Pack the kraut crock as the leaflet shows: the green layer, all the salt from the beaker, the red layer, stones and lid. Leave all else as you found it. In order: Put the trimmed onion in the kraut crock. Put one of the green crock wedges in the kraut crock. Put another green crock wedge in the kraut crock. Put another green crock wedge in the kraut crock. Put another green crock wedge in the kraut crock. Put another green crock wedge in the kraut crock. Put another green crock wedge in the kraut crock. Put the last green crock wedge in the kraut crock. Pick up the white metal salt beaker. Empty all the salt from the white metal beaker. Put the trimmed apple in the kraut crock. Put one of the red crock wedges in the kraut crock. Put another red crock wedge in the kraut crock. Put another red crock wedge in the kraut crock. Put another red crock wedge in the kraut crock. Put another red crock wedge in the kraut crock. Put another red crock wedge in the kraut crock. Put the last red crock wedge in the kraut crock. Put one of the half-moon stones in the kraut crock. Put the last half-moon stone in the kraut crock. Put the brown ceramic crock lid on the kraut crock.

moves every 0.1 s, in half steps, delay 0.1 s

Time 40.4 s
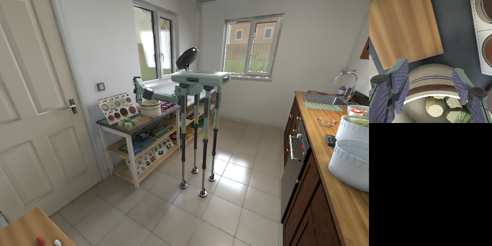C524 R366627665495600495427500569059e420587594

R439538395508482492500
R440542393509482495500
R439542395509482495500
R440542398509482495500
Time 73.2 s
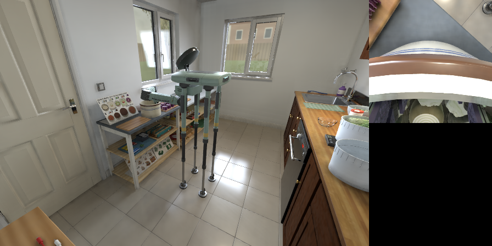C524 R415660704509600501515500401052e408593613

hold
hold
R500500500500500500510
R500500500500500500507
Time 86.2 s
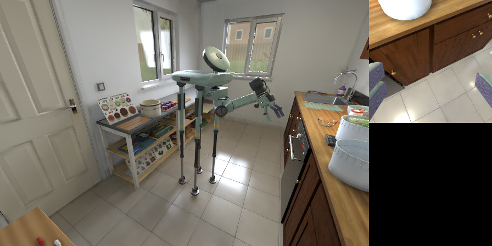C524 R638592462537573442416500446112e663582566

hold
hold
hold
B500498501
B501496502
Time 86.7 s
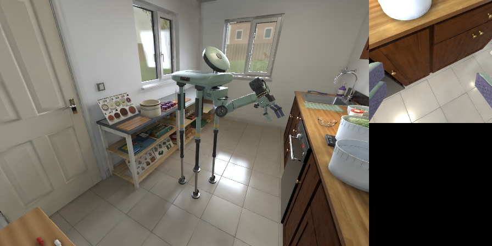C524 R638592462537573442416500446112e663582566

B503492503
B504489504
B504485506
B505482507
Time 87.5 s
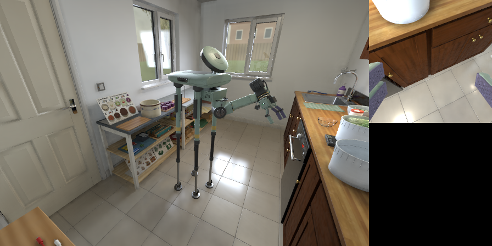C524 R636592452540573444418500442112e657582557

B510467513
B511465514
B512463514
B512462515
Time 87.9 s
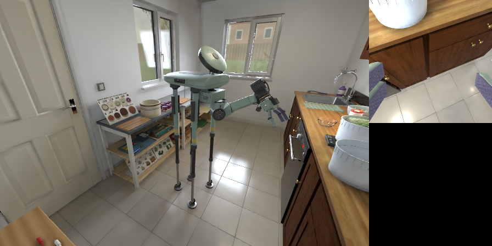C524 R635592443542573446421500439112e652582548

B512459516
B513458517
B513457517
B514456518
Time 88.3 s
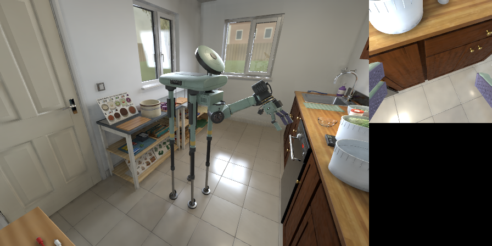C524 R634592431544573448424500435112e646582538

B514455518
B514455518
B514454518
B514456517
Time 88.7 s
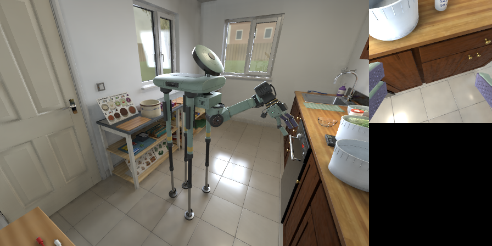C524 R634592419547573450428500431112e639582526

B514456517
B514456517
B514456517
B513458517
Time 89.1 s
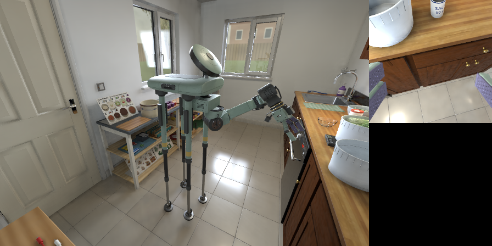C524 R634592406550573453431500428112e634582513

B512459517
B512461516
B512464514
B511465514
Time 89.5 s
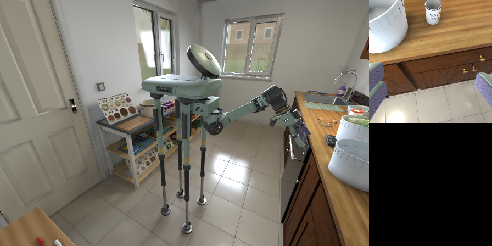C524 R635592396552573455435500424112e630582503

B510467513
B509470511
B508473510
B507475510
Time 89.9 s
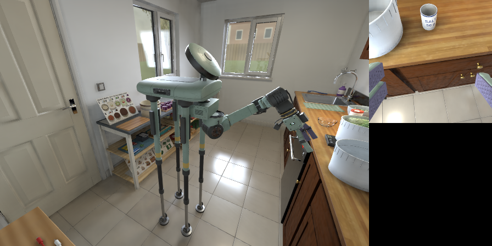C524 R636592387554573457437500422112e627582494

B507479509
B506482508
B505485506
B503488504
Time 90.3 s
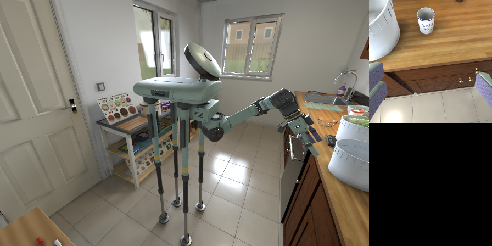C524 R637593382555573458439500421112e626582488

B502491503
B501495502
hold
hold
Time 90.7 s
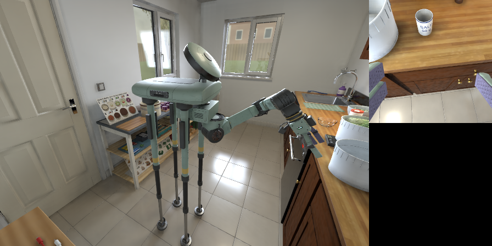C524 R637592380555573459440500420112e625582487

hold
hold
R515516491497500497474
R531534482494500493500
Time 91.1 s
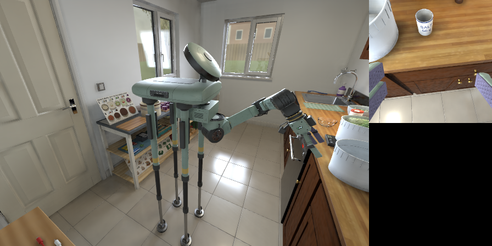C524 R638593380555572458440500420112e625583487

R553556472491500490500
R569572464489500485500
R578582458488500482500
R576582458487500484500e518564492
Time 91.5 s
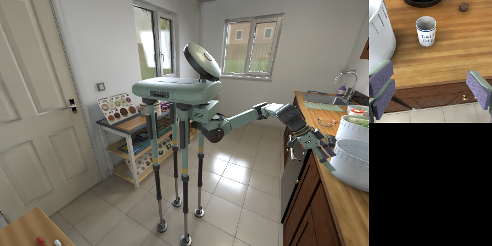C524 R652608372562563454440500420086e629592487

R573582459487500484500e518570492
R568574461487500484500e515566491
R553558470490500487500
R537542478493500491500
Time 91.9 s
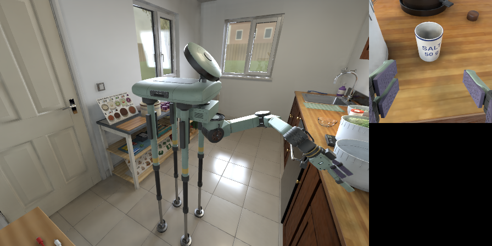C524 R666624364568553449440500420086e632605485

R519520491
hold
hold
hold
R519506486
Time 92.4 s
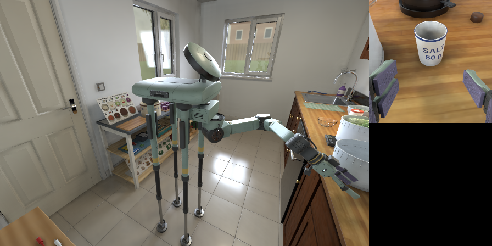C524 R668626363569550448440500420086e632607484

R537514474
R547520465
R550518462
R549516464
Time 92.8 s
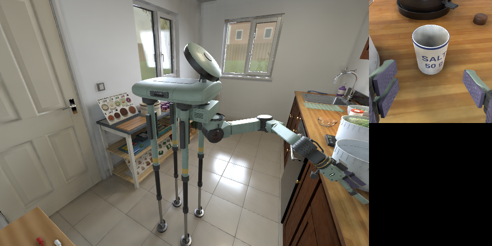C524 R676629357569551448440500420086e634609478

R549512464
R543510470
R534510475e503512471
R521506485e502512486
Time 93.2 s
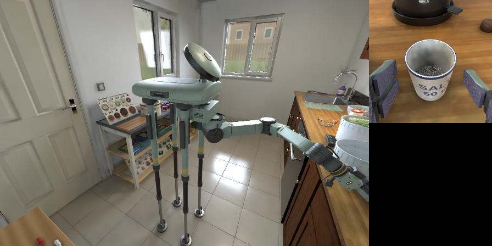C524 R686632350569551448440500420086e634610470

hold
hold
hold
R500500500500500500460
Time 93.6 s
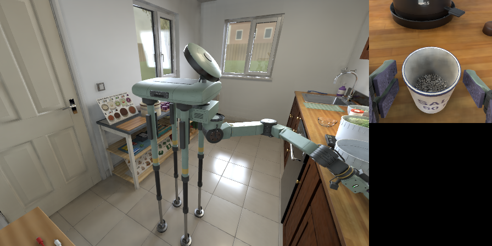C524 R688632349569550448440500420086e635611470

R500500500500500500460
R500500500500500500460
R500500500500500500460
R500500500500500500464
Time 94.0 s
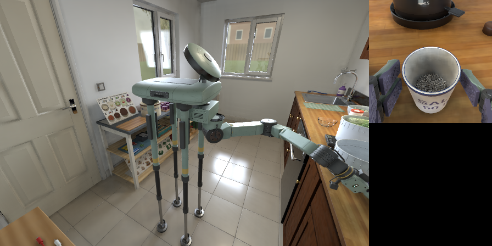C524 R688632349569550448440500420070e635611470

hold
hold
hold
hold
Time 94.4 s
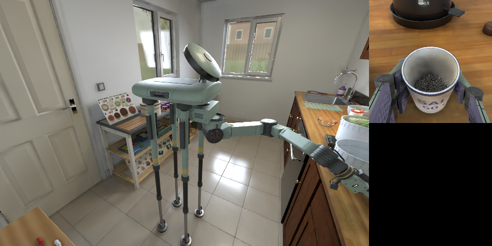C524 R688632349569550448440500420052e635611470

hold
R500496500
R498480499
R495458502
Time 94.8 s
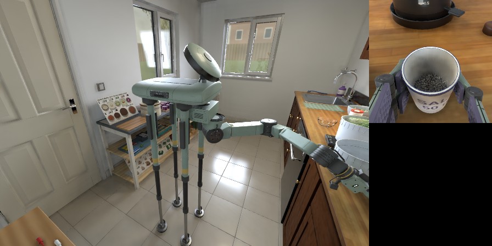C524 R688632349569550448440500420052e634610470

R477444514
R456440529
R430456545
R412472557e491486555
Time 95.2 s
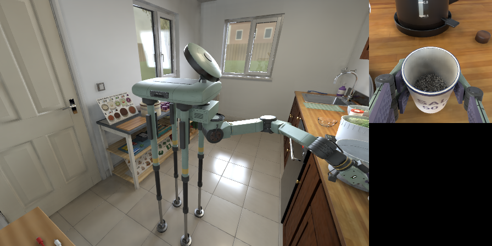C524 R681620353569550448440500420052e633603476

R406484561
R404486560
R404486560
R412486557e486488544
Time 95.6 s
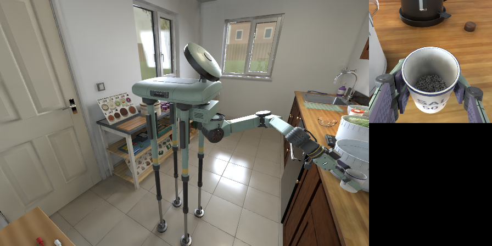C524 R660617366569550448440500420052e630600488

R432488544
R454494529
R479498515
hold
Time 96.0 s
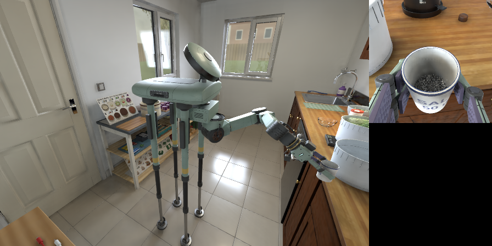C524 R647614374569550448440500420052e629599492

R500500500
hold
hold
hold
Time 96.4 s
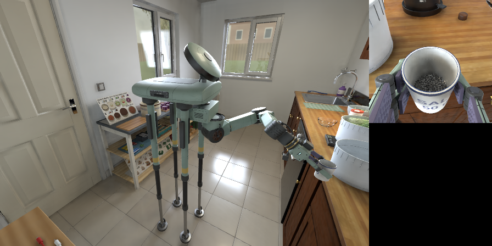C524 R647615374569550448440500420052e629599492

B500501498
B499504492
B498509483
B498515472
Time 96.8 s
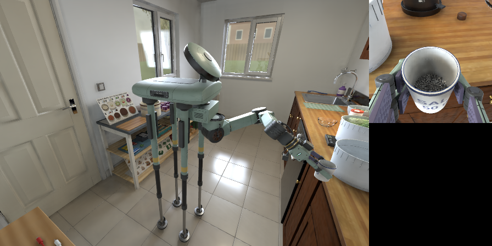C524 R646615373568550447439500421052e629599491

B497520463
B496524455
B496528447
B496532439
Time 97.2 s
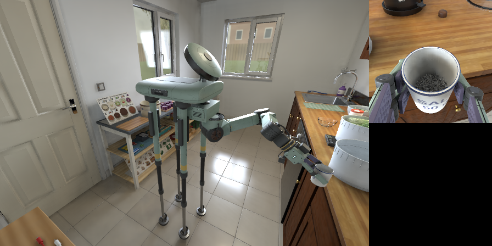C524 R634615365562550439430500429052e632599482

B496535434
B495538428
B495539425
B495541421
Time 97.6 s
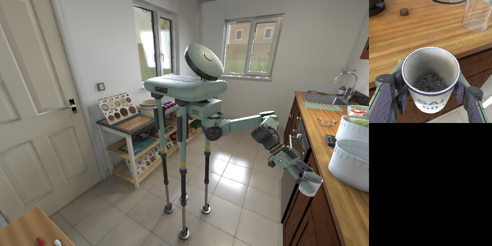C524 R612615353548550428417500445052e633599468

B495541422
B495541422
B496541424
B496540425
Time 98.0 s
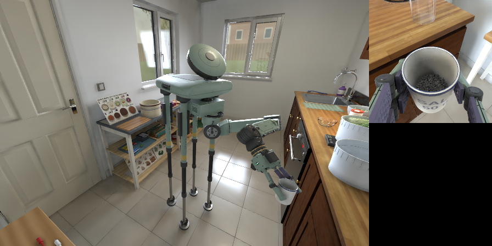C524 R583615346530550419406500466052e631599453

B496537430
B495534435
B495531439
B496527449
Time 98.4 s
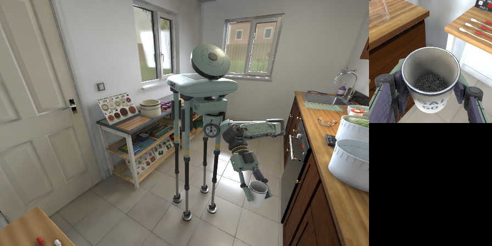C524 R558615345512550414401500486052e627599441

B497523456
B498518465
B498514473
B498509483
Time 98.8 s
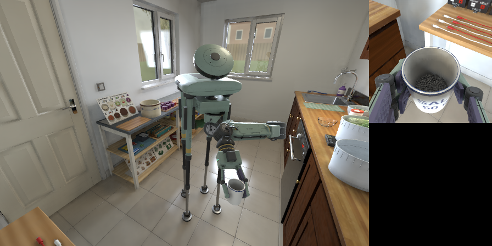C524 R543615347502550414400500498052e624599434

B499503493
B498501494
B494503487
B488506477
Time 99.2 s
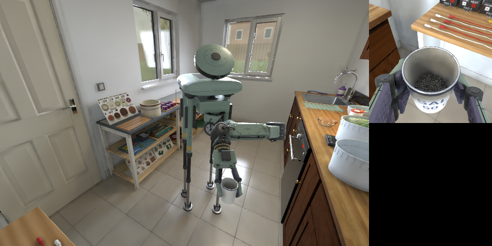C524 R538615348499550414400500501052e622599433

B483509466
B480512457
B477514448
B473516441
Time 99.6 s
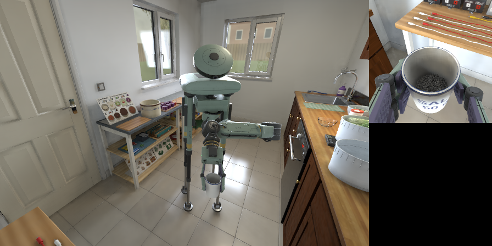C524 R521615357490550414401500512052e612599433

B470517435
B468519431
B467520427
B465521423
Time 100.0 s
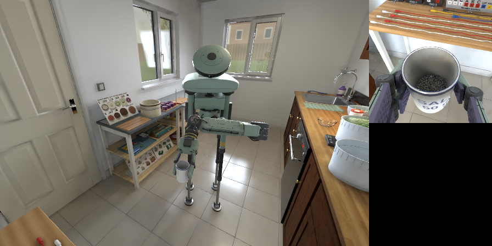C524 R491615379473550418405500531052e594599435

B464521422
B464522421
B464522421
B466520426
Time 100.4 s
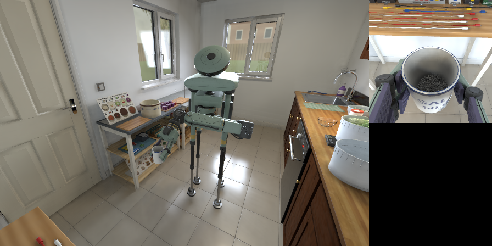C524 R462614412455550426415500552052e576598442

B467519428
B470518433
B472517438
B476514447
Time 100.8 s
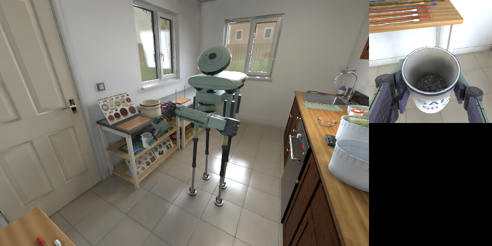C524 R444614446440550437428500569052e561598451

B479512455
B483509463
B487507472
B491505481
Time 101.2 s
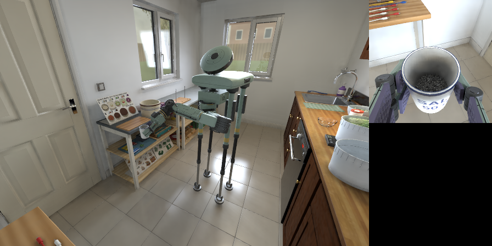C524 R436614468433550446437500578052e554599457

B496502491
B497499494
B494497489
B489495478
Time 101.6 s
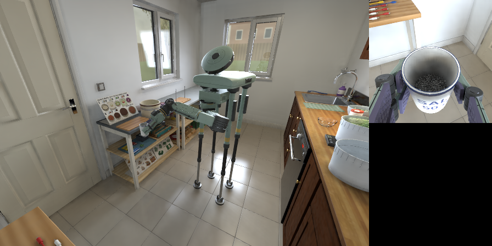C524 R434615474431550448440500580052e552599460

B483493468
B478492459
B473490450
B470488442
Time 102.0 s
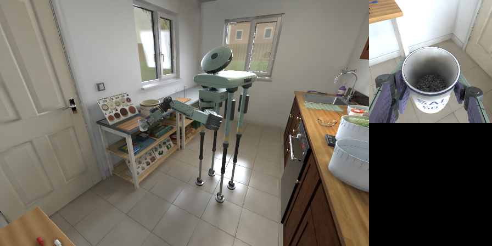C524 R426615498426550456449500586052e540599474

B466487436
B463487430
B461486427
B459485423
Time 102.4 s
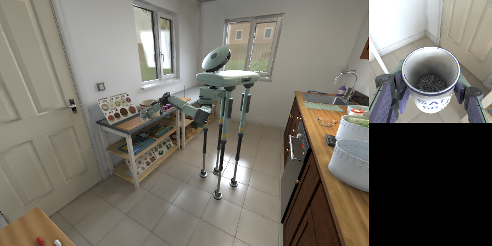C524 R418615546419550471466500594052e525599500

B458485421
B458486421
B459486423
B461486426
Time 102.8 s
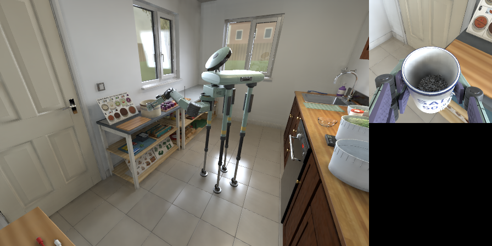C524 R421615604414550491489500599052e514598535

B463486429
B466487434
B469488440
B472489447
